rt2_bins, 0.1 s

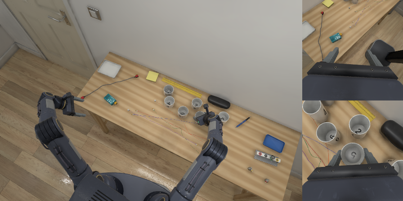R 668 -250 58, 42 35 -84, 64 -77 0, 68. L 451 440 242, 30 -53 -79, -87 -50 0, 88. Camera 60 -153 1502, 39 15 -91, 29 -96 -4

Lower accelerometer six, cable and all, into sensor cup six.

0 130 128 126 128 128 128 102 128 128 128 128 128 128 50
